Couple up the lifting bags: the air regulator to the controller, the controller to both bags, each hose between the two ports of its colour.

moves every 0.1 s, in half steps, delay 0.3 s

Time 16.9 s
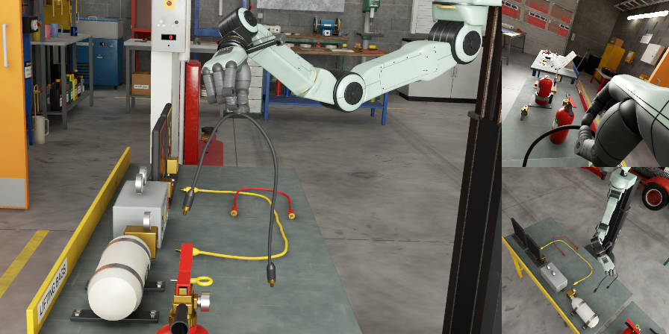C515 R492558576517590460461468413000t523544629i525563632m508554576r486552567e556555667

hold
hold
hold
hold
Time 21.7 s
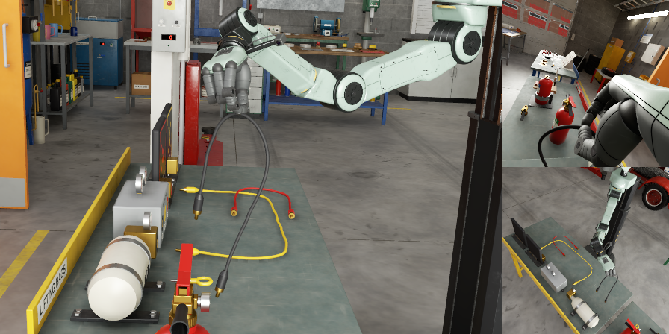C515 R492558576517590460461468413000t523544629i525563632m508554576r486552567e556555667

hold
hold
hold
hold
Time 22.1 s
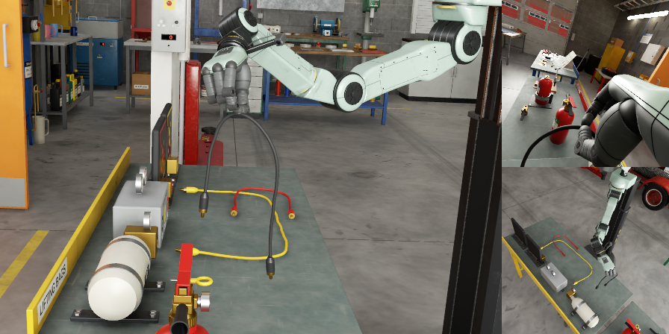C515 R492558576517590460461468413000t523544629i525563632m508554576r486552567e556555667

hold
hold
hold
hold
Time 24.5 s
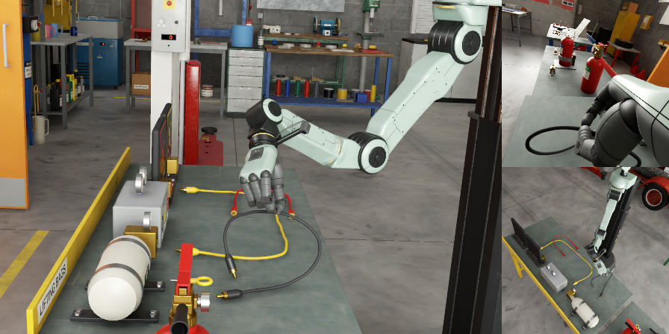C515 R519621601533591475457491410000t523544629i525563632m508554575r486552567e581602686

R545584548503500495500
R540578543
R530566533
R522552523502500500500
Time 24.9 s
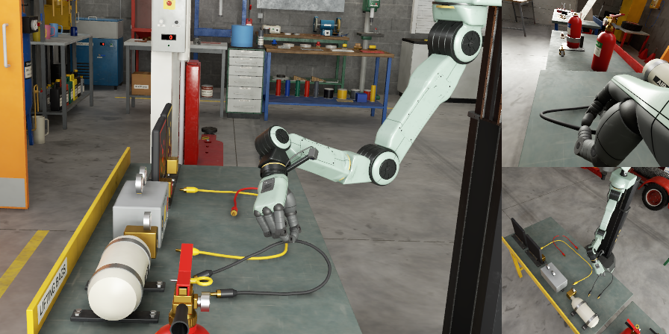C515 R529641613539590481457499410000t523544629i525563632m508554575r486552567e592611693

R513540515
R508530510
R504516503
hold
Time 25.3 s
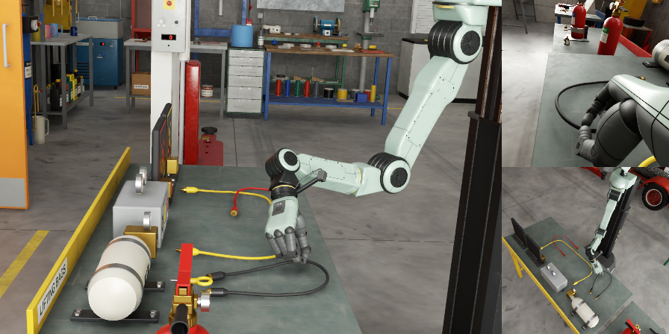C515 R536655620539590481457500410000t523544629i525563632m508554576r486552567e599616698

R500504500t500510495i502490493
Rt501512494i503488492
hold
R500502500t500506496i501495495m500500502r500499503
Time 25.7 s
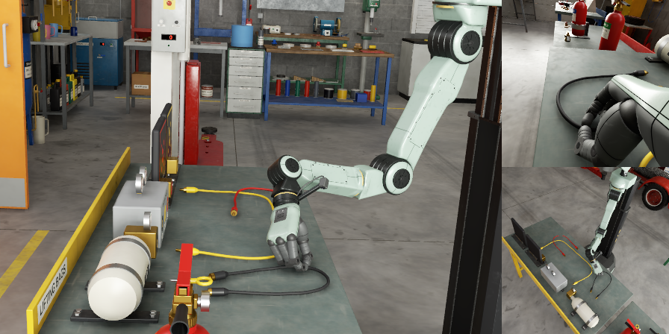C515 R536657620539590481457500410000t523544629i525563632m508554576r486552567e599616698

R500500500t500495499i499510498m500499505r500497508
Rt500486501i498519499m500497510r500499508
Rt500484503i498519501m500499510r500499507
R500498500m500501508r500499508
R500494500t499496499m500501504r500499507
R500478500500510500500r500499505
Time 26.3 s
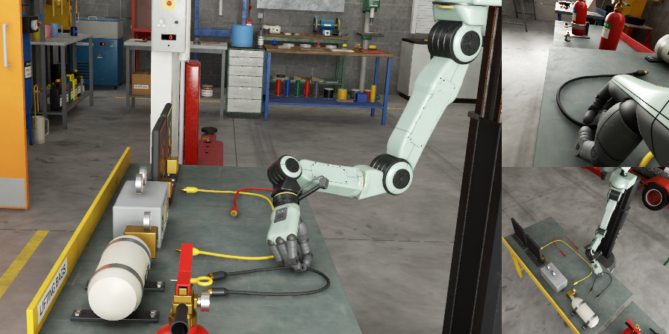C515 R536657620539590481457500410010t523535629i523577630m508552584r487550575e599616698

R499462504500522500500r500500499
R498456508500538500500
R495458513500550500500r500500497
R492460517500556500500
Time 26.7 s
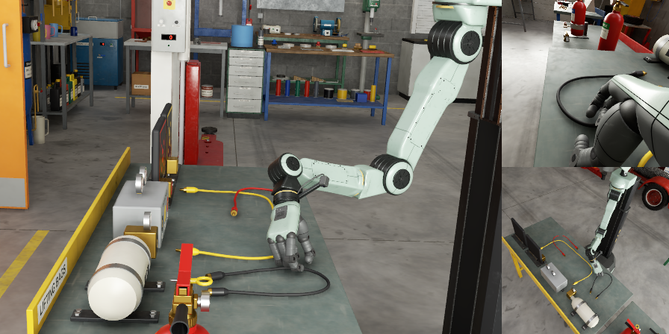C515 R536653621538590478450500414020t522529628i523584631m508553589r487548583e602618699

R490462518500556500500
R490466520500556500500
R487468522500556500500
R487470524500556500500
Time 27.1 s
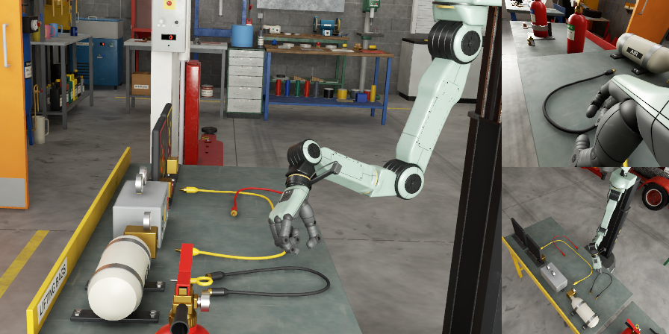C515 R534644624526590465419500441020t522529628i523584631m508553589r487548580e612622704

R485470525500556500500
R482474527502556500500
R482476527502556500500
R482480527502556500500
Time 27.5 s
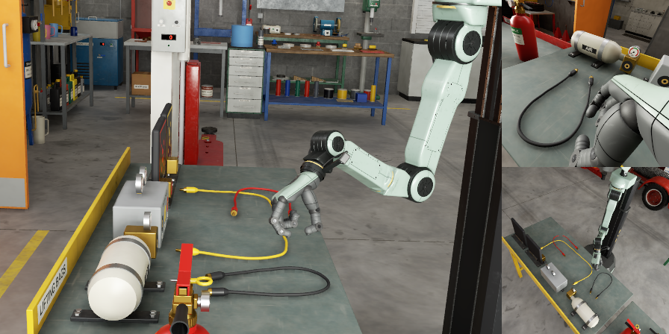C515 R531637628511590457403500475020t522529628i523584631m508553589r487548580e619624705

R480482527502558500500
R480482529502558500500
R480484529502556500500i500499499
R478486528502556500500
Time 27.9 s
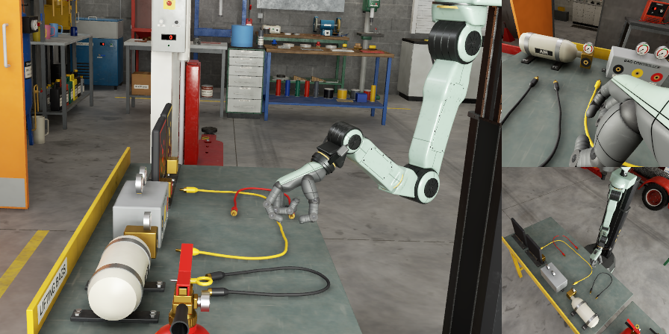C515 R526632634492590457402500518020t522529628i523584631m508553589r487548580e620624703

R478488528502556500500
R476492528502556498500
R476492528502556498500
R479494524502552498500
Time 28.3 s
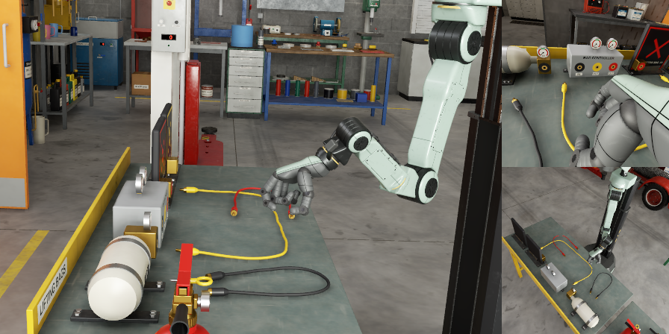C515 R520628641474590464418500558020t522529628i523583630m508553589r487548580e617622697

R481496521500544498500
R484498519500532498500
R487498516502522500500
R492498509
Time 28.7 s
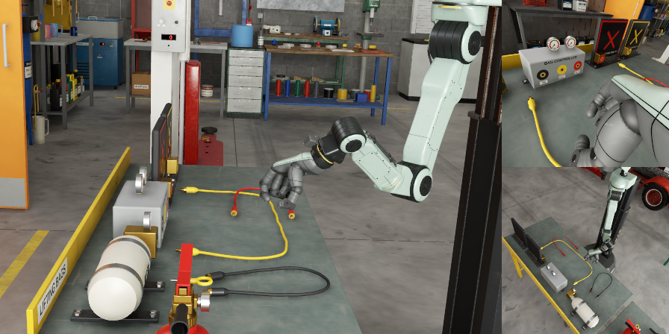C515 R515626648461590478451500587020t522529628i523583630m508553589r487548580e609618689

hold
hold
hold
B503500503
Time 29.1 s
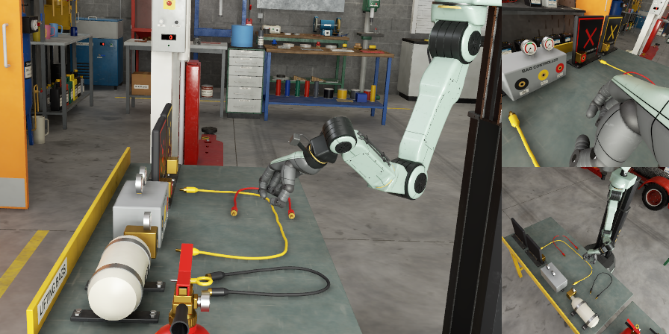C515 R513626650459590483460500592020t522529628i523583630m508553589r487548580e607616687

B513500510
B527500521
R495504497 B539501531
B546502539
B550502541
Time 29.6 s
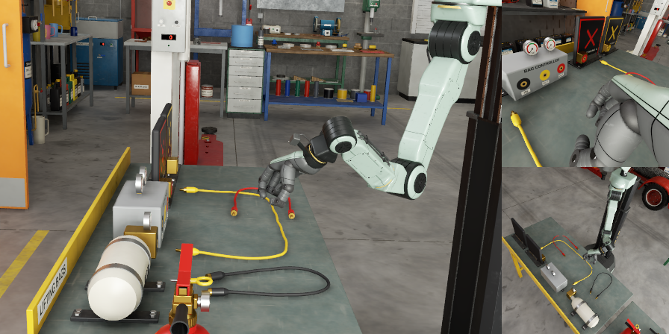C515 R511625647459589482458500591020t522529628i523583630m508553589r487548580e602616684

B549502538
B544501534
B535501527
B523501519
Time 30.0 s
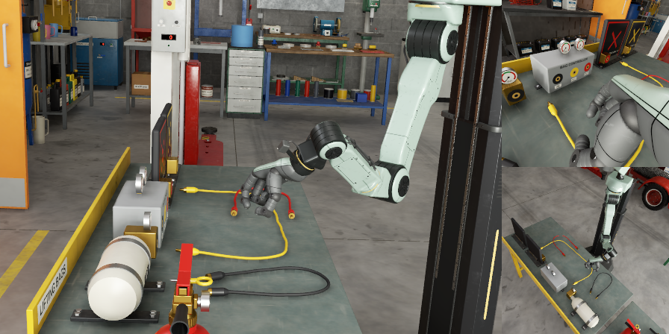C515 R500626624462590477448500585020t522529628i523583630m508553589r487548580e587616672

R504496503 B509500508
hold
hold
hold
